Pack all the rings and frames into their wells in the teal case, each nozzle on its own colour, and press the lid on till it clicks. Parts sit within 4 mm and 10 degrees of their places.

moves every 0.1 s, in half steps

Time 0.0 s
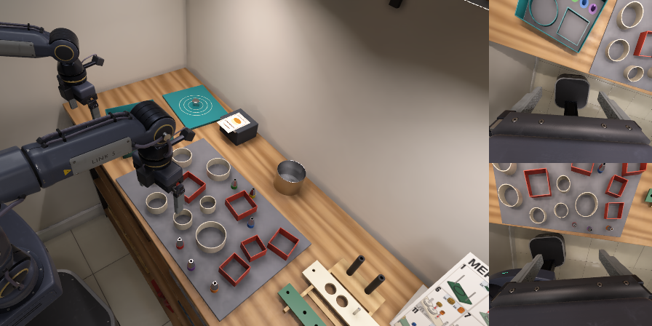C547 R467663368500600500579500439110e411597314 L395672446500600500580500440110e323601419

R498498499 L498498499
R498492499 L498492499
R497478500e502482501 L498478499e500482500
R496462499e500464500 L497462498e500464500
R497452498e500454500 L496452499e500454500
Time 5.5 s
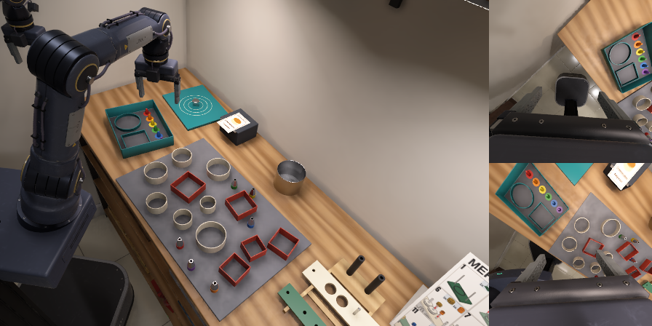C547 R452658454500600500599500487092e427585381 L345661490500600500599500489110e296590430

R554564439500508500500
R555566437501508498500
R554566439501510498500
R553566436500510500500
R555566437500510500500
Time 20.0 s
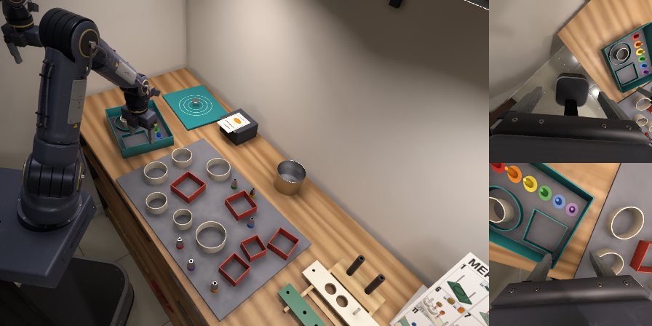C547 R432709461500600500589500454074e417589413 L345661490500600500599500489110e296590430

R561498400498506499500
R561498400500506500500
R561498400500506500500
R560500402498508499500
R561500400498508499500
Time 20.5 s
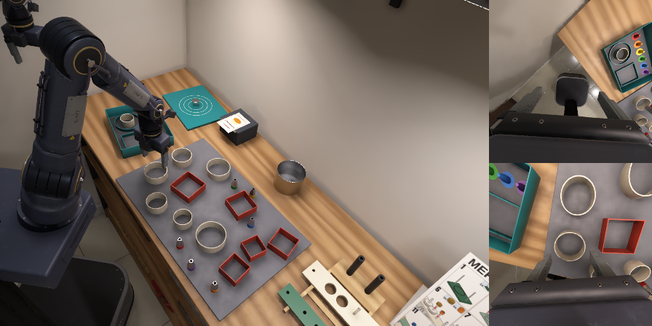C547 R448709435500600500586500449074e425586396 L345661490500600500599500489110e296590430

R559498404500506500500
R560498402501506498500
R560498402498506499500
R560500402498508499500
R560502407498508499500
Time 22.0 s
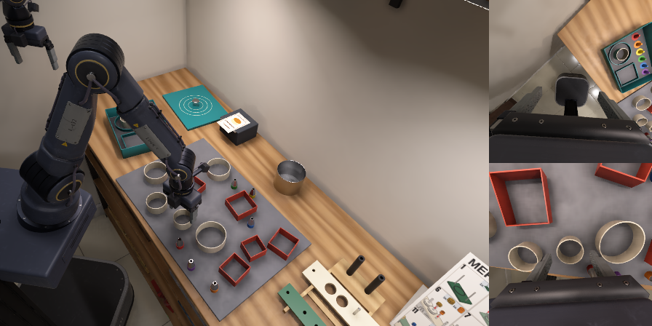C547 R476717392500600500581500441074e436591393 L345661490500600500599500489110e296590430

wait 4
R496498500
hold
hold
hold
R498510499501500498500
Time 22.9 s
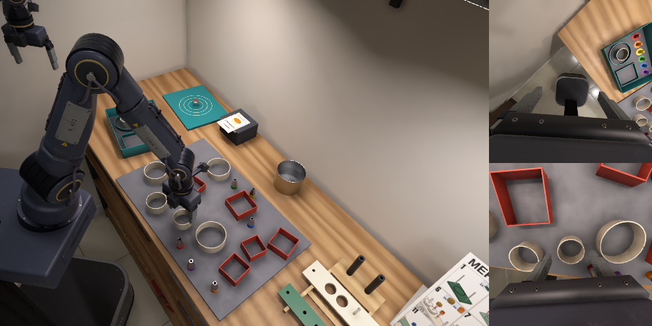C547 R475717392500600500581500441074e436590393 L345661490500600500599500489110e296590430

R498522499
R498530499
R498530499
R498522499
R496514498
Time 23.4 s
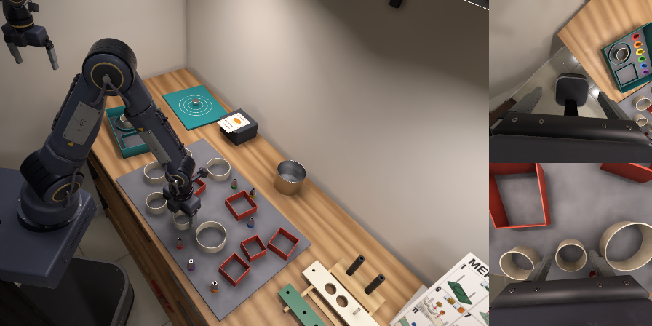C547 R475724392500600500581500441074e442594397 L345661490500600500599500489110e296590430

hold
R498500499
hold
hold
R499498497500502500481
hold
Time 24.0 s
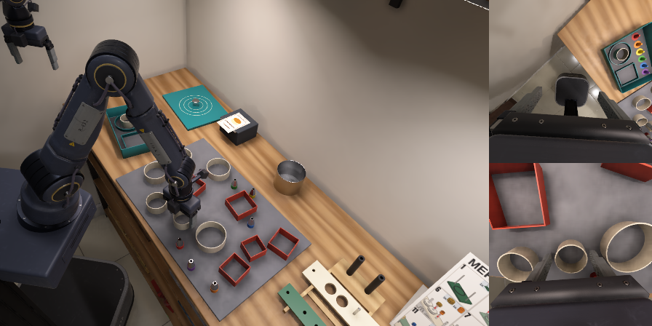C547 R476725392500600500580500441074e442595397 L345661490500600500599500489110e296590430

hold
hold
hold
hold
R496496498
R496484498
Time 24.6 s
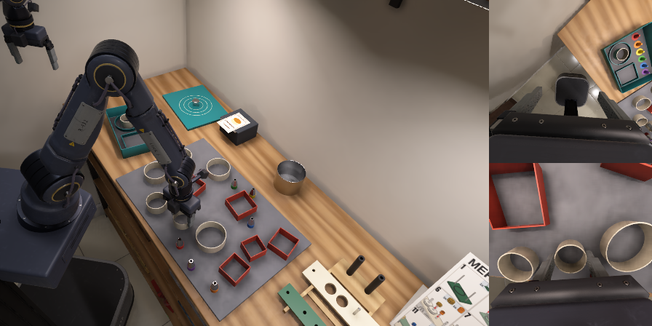C547 R475724392500600500580500441059e442595397 L345661490500600500599500489110e296590430

R498468499
R500444500
R497428501
R491428516500498500500
R485440537
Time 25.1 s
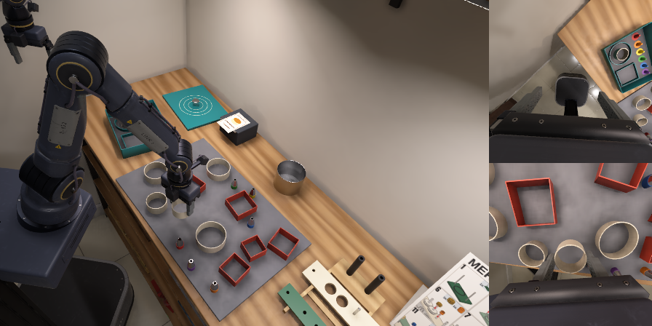C547 R475709395500600501581500441059e431587387 L345661490500600500599500489110e296590430

R476458566
R469472587
R463484600500498500500
R459494604
R454498600500498500500
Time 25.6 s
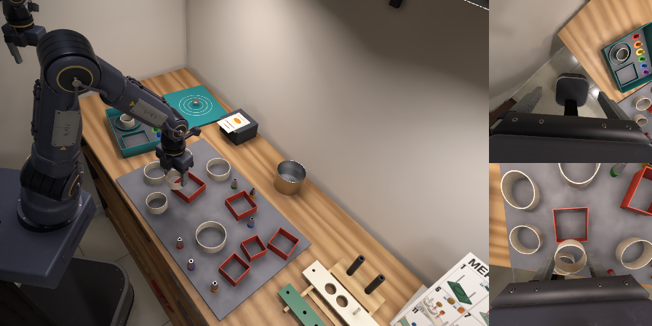C547 R466704419500600500582499442059e428586384 L345661490500600500599500489110e297590430

R450498600e493502554
R445498596502498501500e488502556
R441498594e482502558
R438498592502496501500
R435498589
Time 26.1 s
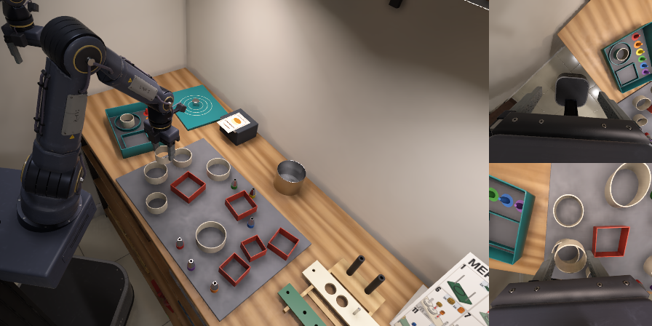C547 R452704444500600500583499444059e424587399 L345661490500600500599500489110e296590430

R434498586
R431498587501498498500
R431498583
R430498585502498501500
R430498585
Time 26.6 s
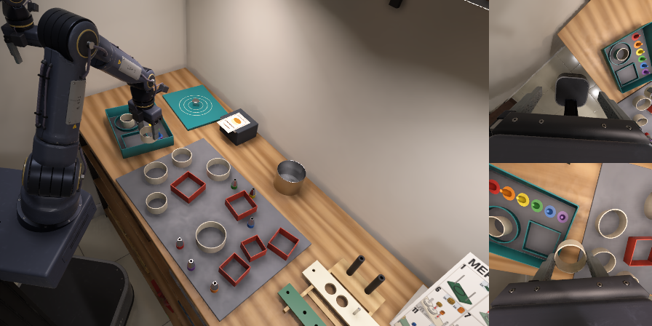C547 R435704468501600500584499445059e416589414 L345661490500600500599500489110e296589430

R430500585502498501500
R429498582500496500500
R430498585
R430500587502498501500
R430502585502498501500
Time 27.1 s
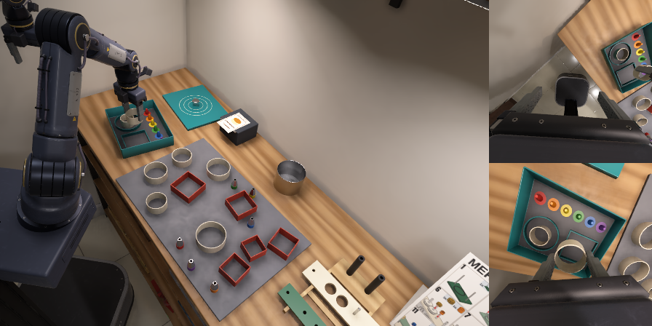C547 R417705490501600500585499447059e406596429 L345661490500600500599500489110e296589430

R436506576
R443514566502498501500
R456524552
R471530535
R485528517
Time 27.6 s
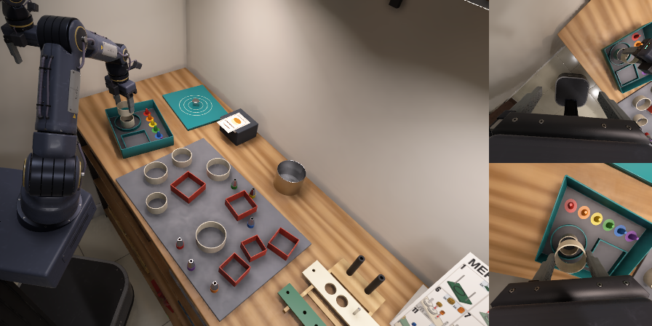C547 R405710505501600500585500448059e399605440 L345661490500600500599500489110e296589430

R495520506
R498512499
R499508497
hold
hold
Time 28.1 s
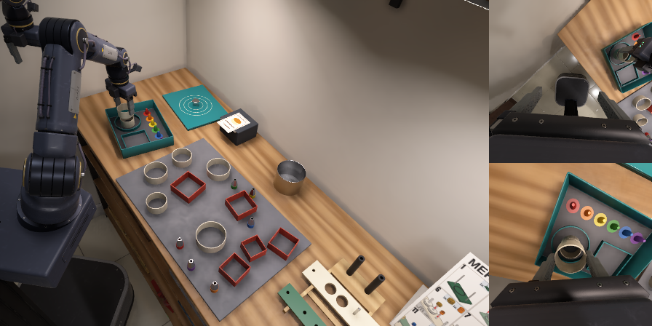C547 R405713505500600500585500448059e398607442 L345661490500600500599500489110e296589429

hold
hold
R501498498
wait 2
R501512498
R499524497499500497500
R499534497
R501534498500500500500
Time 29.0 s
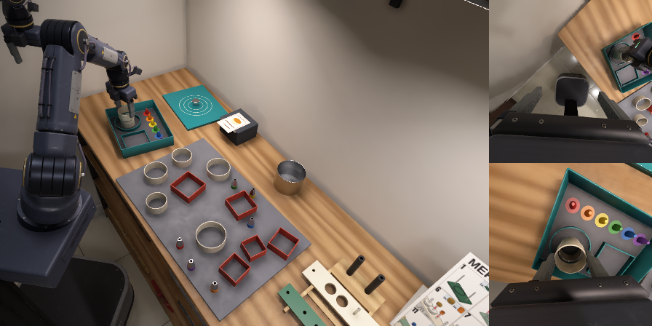C547 R405717505502600500585499448059e397609444 L345661490500600500599500489110e296589430

R501536498
R501536498
R500528500
R500516500
R499508497
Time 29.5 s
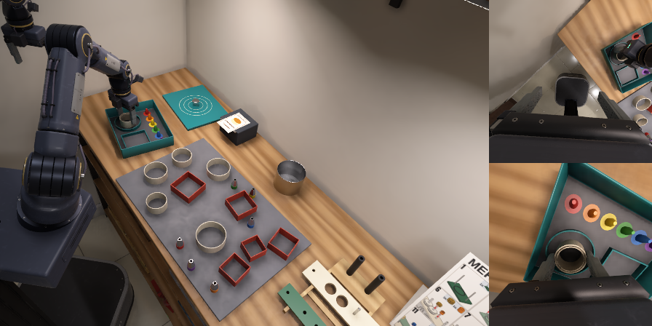C547 R405726506501600500585499448059e398614448 L345661490500600500599500489110e296589430

hold
hold
R501498498500500500522
hold
hold
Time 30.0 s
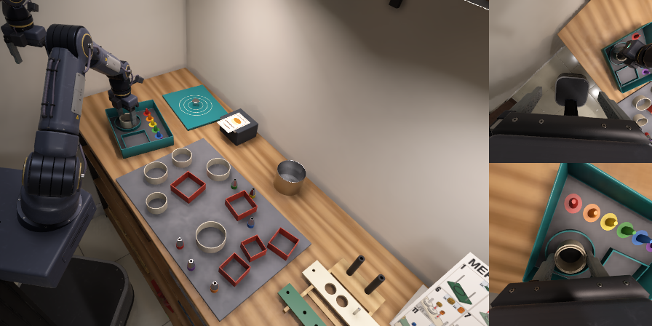C547 R405726506501600500585499448066e398614448 L345661490500600500599500489110e296589429

hold
hold
hold
R499496497
R499484497
R499466497
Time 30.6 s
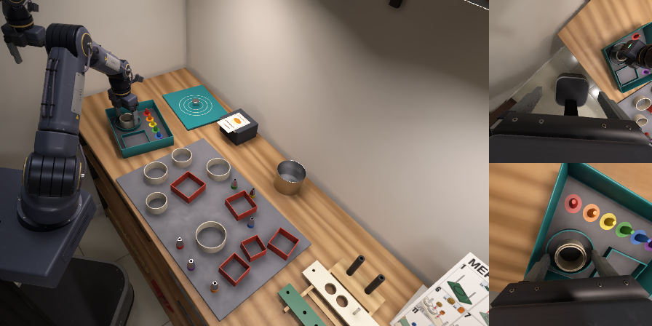C547 R405724506501600500585499448081e398613447 L345661490500600500599500489110e296589430

R503444495
R507434485
R516438461
R528452434
R541470411e520448441
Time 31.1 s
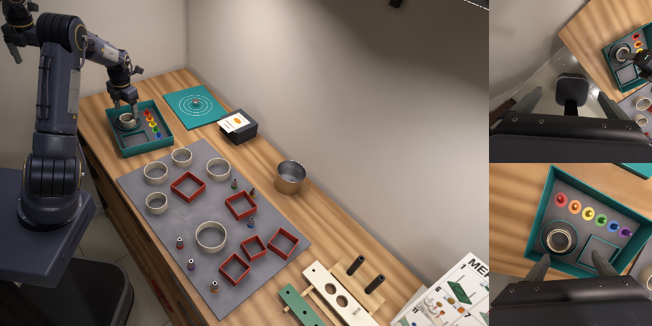C547 R409710496501600501585500448081e401602437 L345661490500600500599500489110e296589430

R547484398
R547494394
R547498394
R549500393
R548498395
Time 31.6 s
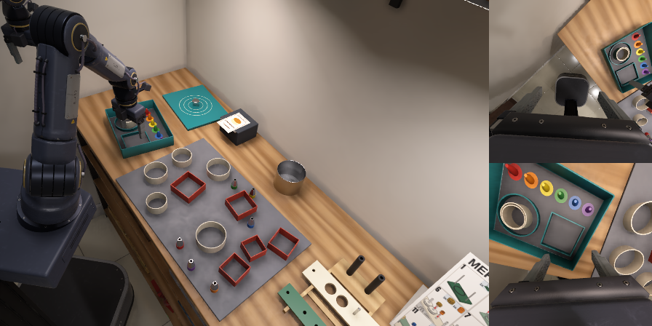C547 R422709468501600501585500448081e409591420 L345661490500600500599500489110e296589430

R548498395
R548498395
R547500392
R547500392
R548498395
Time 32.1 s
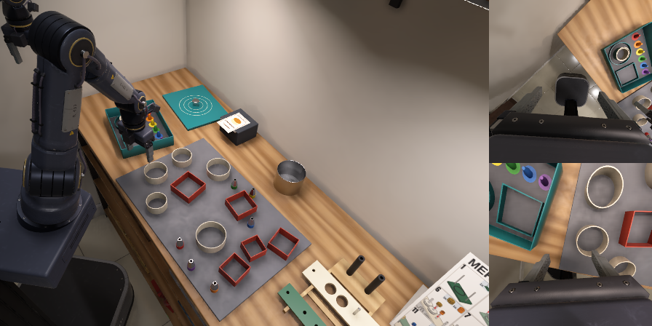C547 R434709441500600501585500448081e419586401 L345661490500600500599500489110e296590430

R548498395
R548498396
R542498405
R534500421498500499500
R527500442
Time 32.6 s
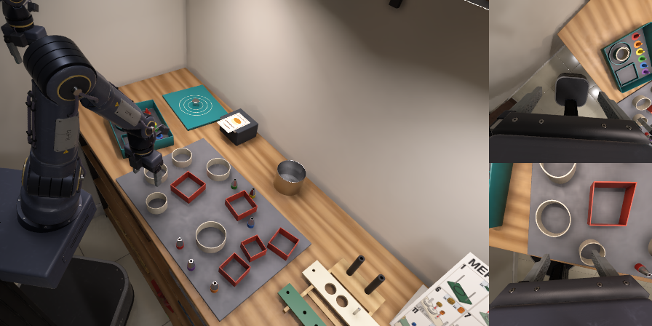C547 R445709417500600501585500448081e427586377 L345661490500600500599500489110e296590430

R519498458
R513498473
R508498482
R503498488
R501498494
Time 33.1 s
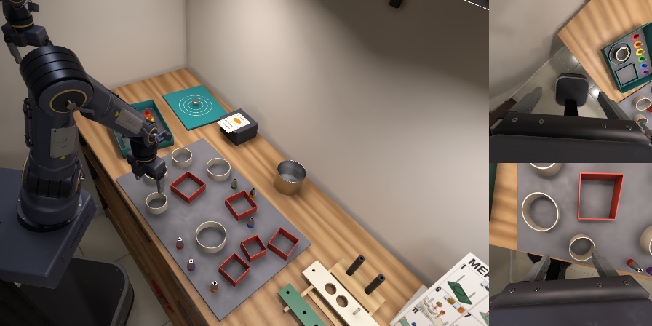C547 R447709412500600500585500448081e428586370 L345661490500600500599500489110e297590430

hold
hold
B498497501
B492490501
B486484502
B487485502
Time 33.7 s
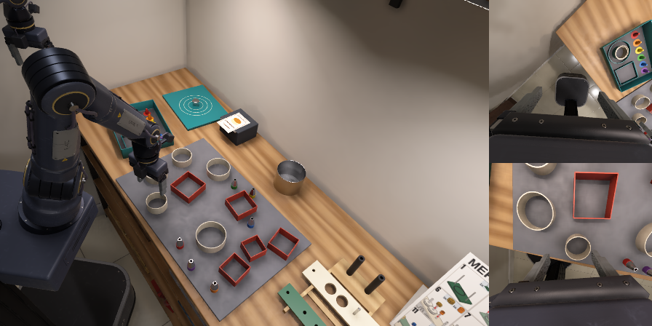C547 R450709409501600500586499448081e431587367 L347661487500600500599500490110e299589426

hold
hold
hold
hold
hold
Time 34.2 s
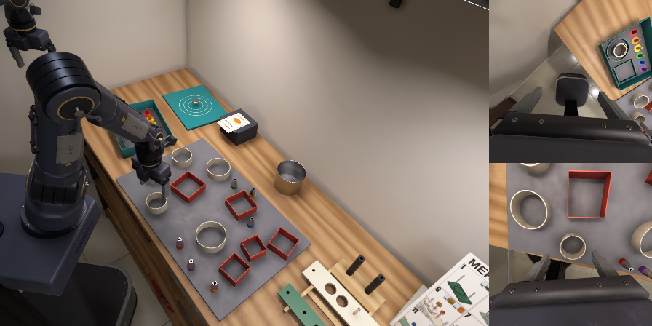C547 R452709407501600500586499448081e433586366 L349661485500600500599500490110e301590425

hold
hold
hold
R501506494
R501514487
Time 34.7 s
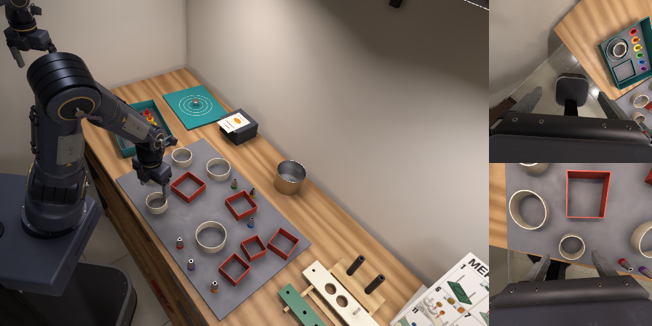C547 R452709407500600500586500448081e433586366 L349661485500600500599500490110e301590425

R501528489501500503500
R500536496
R501542498501500498500
R501544498
R500540496
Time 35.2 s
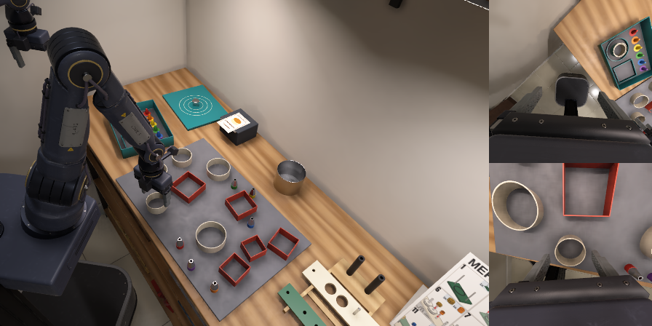C547 R453719406500600500586500448081e432587389 L349661485500600500599500490110e301590424

R499532497500500500500
R498522499
R498512499
hold
hold
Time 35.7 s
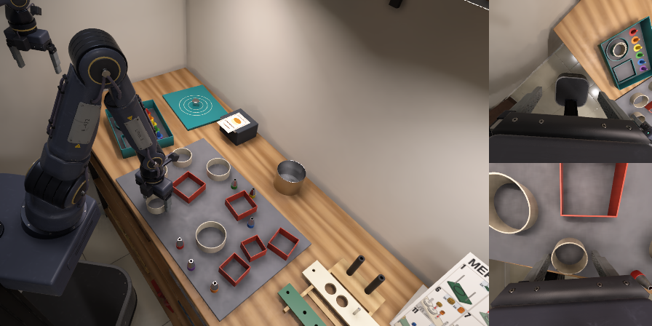C547 R453725405500600500586500448081e436590396 L349661485500600500599500490110e301590424

hold
R498500499500500500481
hold
hold
R499498497
hold
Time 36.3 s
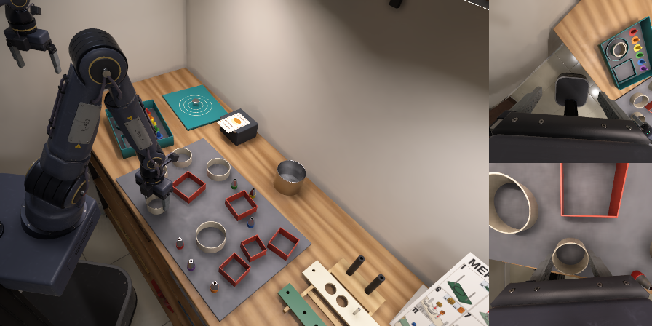C547 R453725406500600500586500448066e436590396 L349661485500600500599500490110e301590424

hold
R498490499
R498476499
R498456499
R496434498e474474384
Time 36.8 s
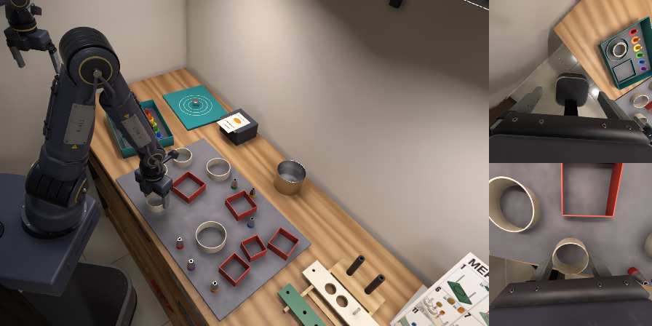C547 R453720406500600500586500448066e432587391 L349661485500600500599500490110e301590424

R492428507
R488436521
R478448547
R464464574498498499500
R453478593500496500500
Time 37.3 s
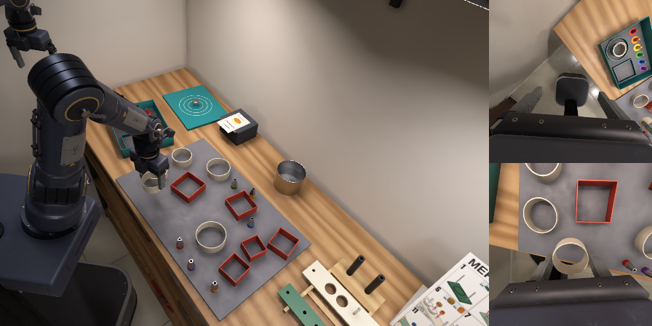C547 R449705415500600500586500449066e433586368 L349661485500600500599500490110e301590425

R447490599
R448496597502498501500
R449498595502496501500
R450498598e468506587
R449500600502498501500
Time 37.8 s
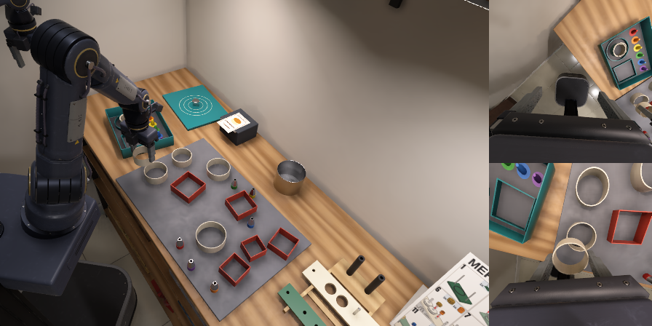C547 R436704441501600499587499451066e424585393 L349661485500600500599500490110e301589424

R449500600502498501500
R447498599502496501500
R451498596
R449498600502496501500
R451500596
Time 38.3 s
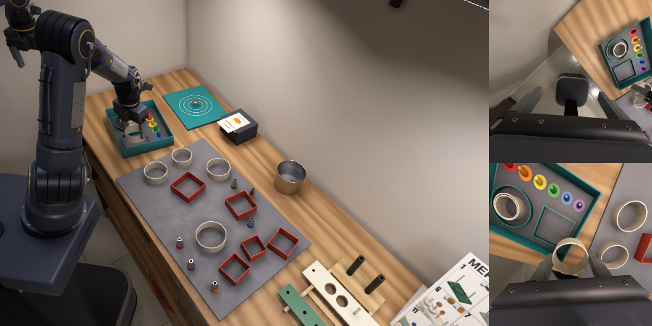C547 R423704467501600500589499453066e415590413 L349661485500600500599500490110e301589424

R450500598
R451500596502498501500
R450500598502496501500
R453504593
R458510586500498500500
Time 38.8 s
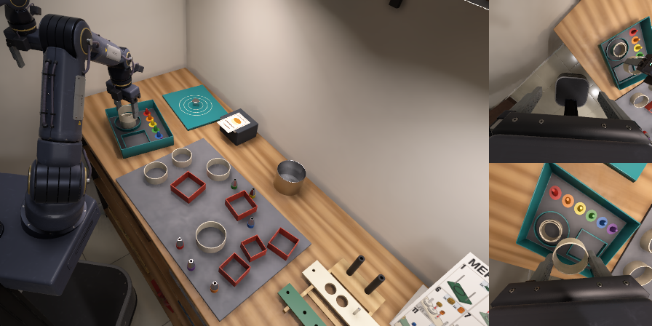C547 R410705493500600500590500456066e406600430 L349661485500600500599500490110e301589424

R465518570500498500500
R475526548
R485528528
R492524512
R497518503
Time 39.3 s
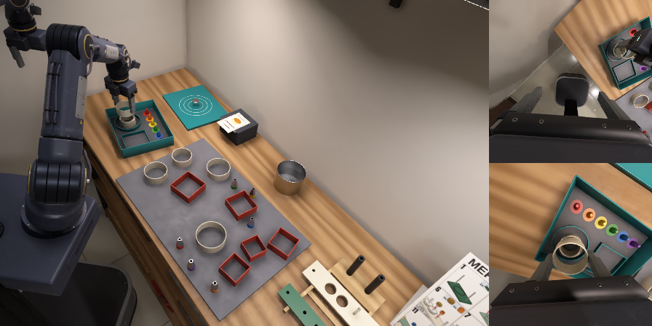C547 R405711506500600499590500457066e402610440 L349661485500600500599500490110e301589424

R501510498
R501506498
hold
hold
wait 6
R500510496
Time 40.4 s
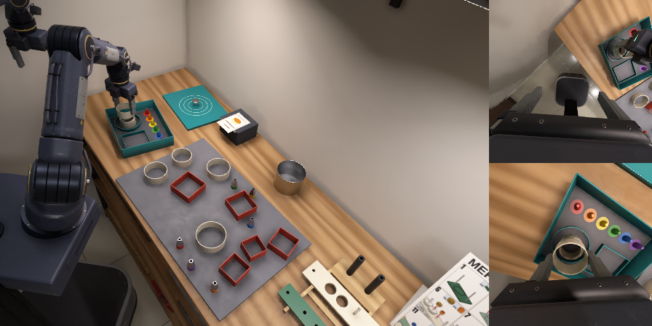C547 R405713506500600500590500456066e402610440 L349661485500600500599500490110e301589424

R500524496
R500534496501500498500
R499536497
R499536497
R498536499
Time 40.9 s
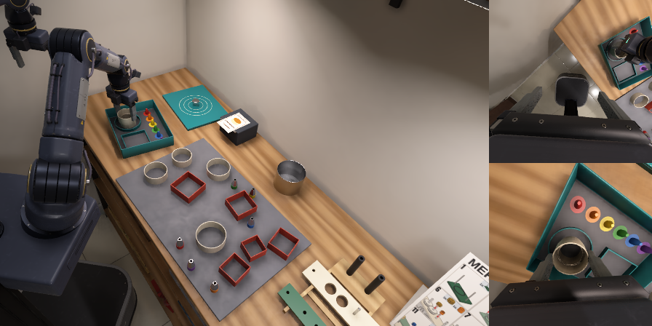C547 R405722505501600500590499457066e401614443 L349661485500600500599500490110e301589424

R500526500
R501518498502500501500
R501508498
hold
hold
R500498500500500500522
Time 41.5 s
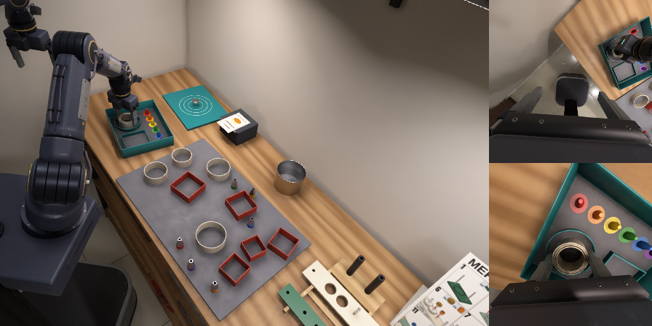C547 R405726505500600500590500456066e402616445 L349661485500600500599500490110e301589424

hold
R499498497
hold
hold
hold
R501496498
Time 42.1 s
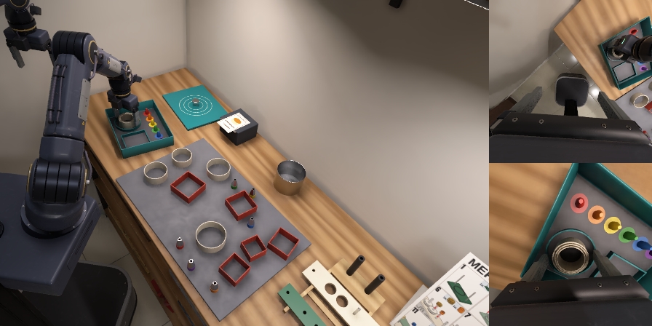C547 R405726505500600500590500456088e402616445 L349661485500600500599500490110e301589424

R501484498
R501468498
R502450496
R505438494
R523436480
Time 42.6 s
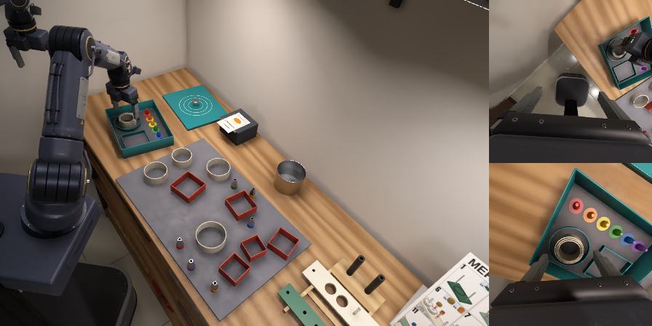C547 R406715505500600501590500456088e402611441 L349661485500600500599500490110e301589424

R543450465e518462466
R565468451
R581480440
R586490434
R588496433
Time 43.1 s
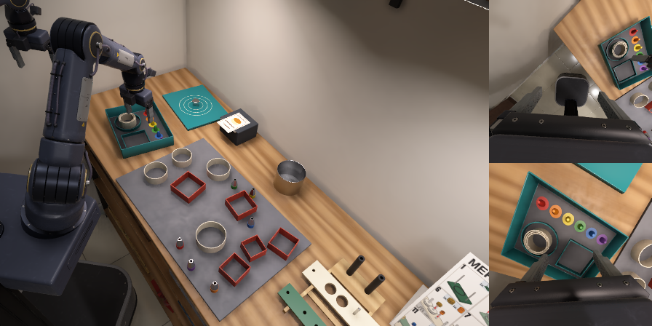C547 R424709491500600501590500457088e411601431 L349661485500600500599500490110e301589424

R586498434
R585498436
R588498435
R586500434
R586500434
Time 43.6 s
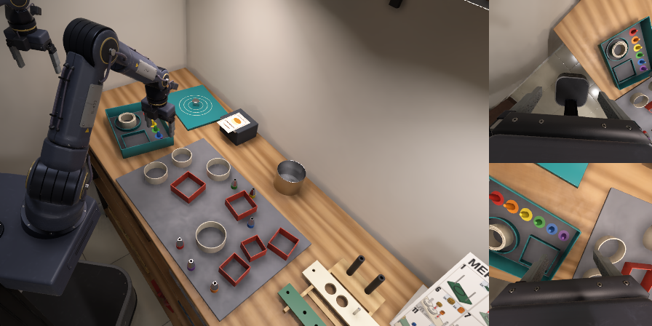C547 R447709474500600501590500456088e424597421 L349661485500600500599500490110e301589424

R586502434498500499500
R579506440
R566512449
R552520460
R533524471500500500500
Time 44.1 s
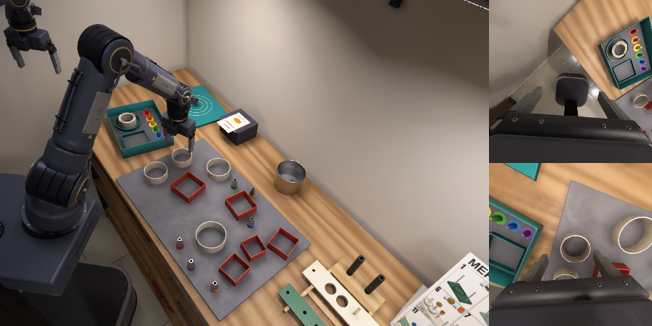C547 R465712461500600500590500457088e433597415 L349661485500600500599500490110e301589424

R517524483
R506520492
R501512498
R498508499
hold
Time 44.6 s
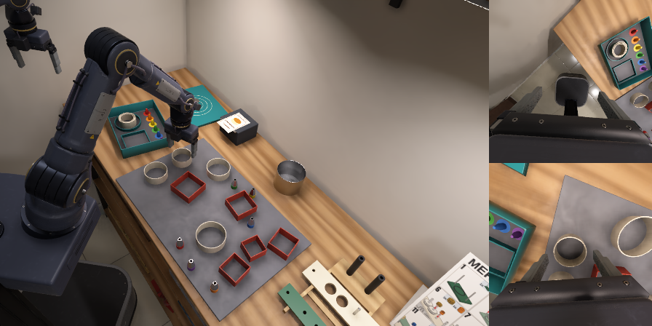C547 R466717459500600500590500457088e436599417 L349661485500600500599500490110e301589424

hold
hold
R499508497
R497520497
R496530498
R498530499
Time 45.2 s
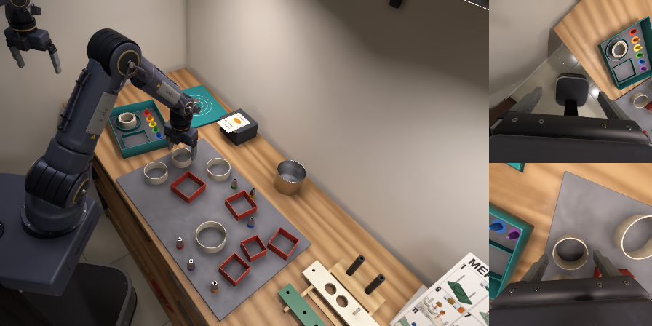C547 R466721459500600500590500457088e437601419 L349661485500600500599500490110e301589424

R499524497
R499514497
hold
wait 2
R498498499500500500481
hold
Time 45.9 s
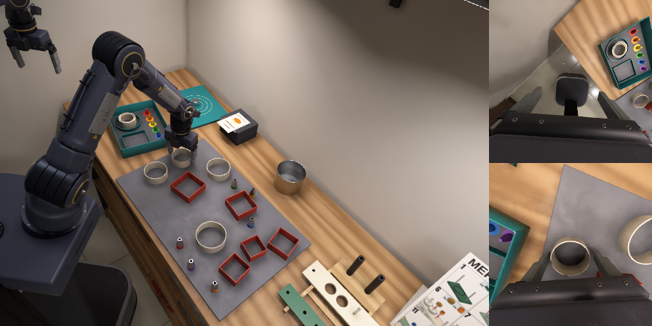C547 R466724459500600500590500457088e438603421 L349661485500600500599500490110e301589424

hold
hold
hold
hold
R498490499
R498476499
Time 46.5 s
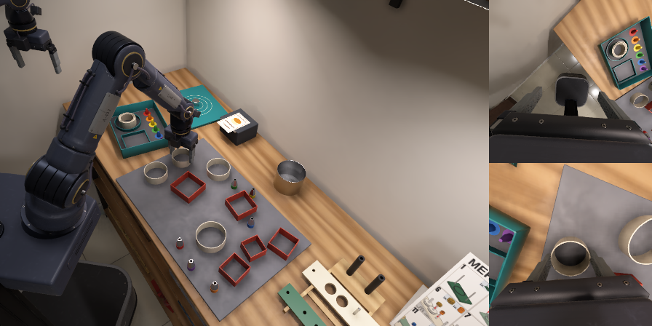C547 R466724459500600500590500457073e437603421 L349661485500600500599500490110e301589424

R499454497
R499434497
R489426504
R473432516
R452448533500498500500
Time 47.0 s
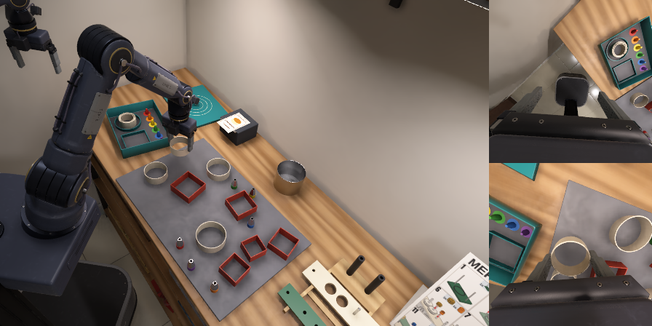C547 R464709461500600500590500457073e433595413 L349661485500600500599500490110e301589424

R431466549
R417482561500496500500
R408492565500496500500
R408496565500496500500e455510541
R410498562e452514542
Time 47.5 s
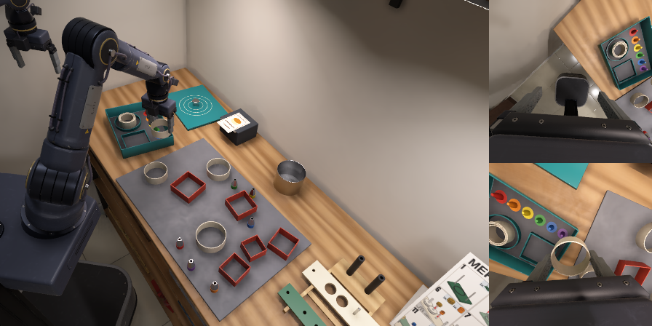C547 R443704476500600500591500459073e423595419 L349661485500600500599500490110e301589424

R410498562502496501500e455516541
R411498564502496501500
R410498566500496500500
R411500562500496500500
R412504561
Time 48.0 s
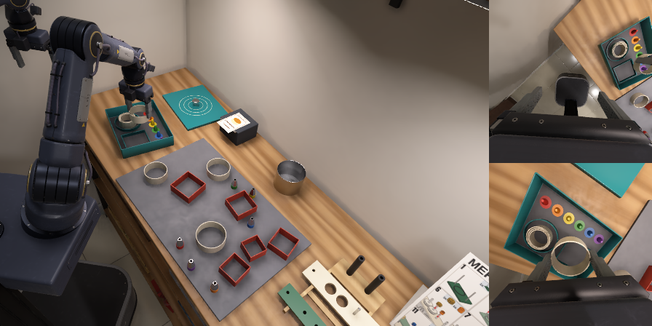C547 R420704494500600499593499462073e411601430 L349661485500600500599500490110e301589424

R418510557502498501500
R435520545502498501500
R452528533
R471528520
R487524509
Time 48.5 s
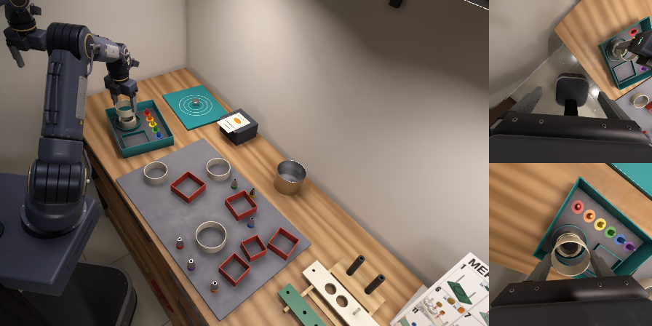C547 R405710505500600500593500463073e403609439 L349661485500600500599500490110e301589424

R497516501500498500500
R499512497
hold
R501502498
hold
